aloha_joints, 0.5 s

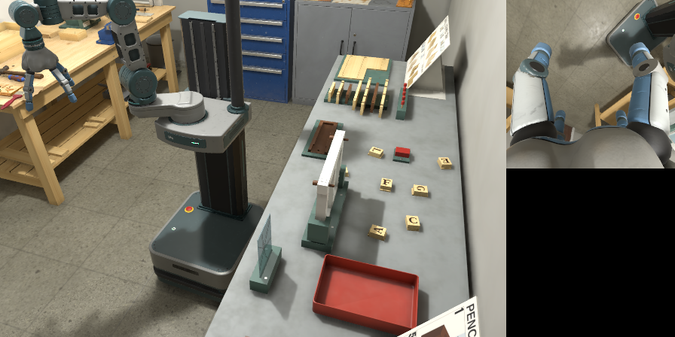R joints 62 -30 -4 94 -4 90 -118, 399 -303 1128, 0 0 -100, 0 100 0, 160, tips 0 -93 158, 93 0 158, 0 93 158, -93 0 158. Torso joints 578. Base. Camera 1313 844 1758, -73 -33 -60, -39 92 -3
[1.084, -0.530, -0.068, 1.638, -0.064, 1.572, -2.061, 1.00, 0.000, -0.093, 0.158, 0.093, 0.000, 0.158, 0.000, 0.093, 0.158, -0.093, 0.000, 0.158, 0.578, 0.000, 0.000, 0.000]

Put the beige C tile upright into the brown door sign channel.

[1.083, -0.531, -0.067, 1.637, -0.063, 1.571, -2.060, 1.00, 0.000, -0.093, 0.158, 0.093, 0.000, 0.158, 0.000, 0.093, 0.158, -0.093, 0.000, 0.158, 0.578, 0.044, 0.007, 0.312]
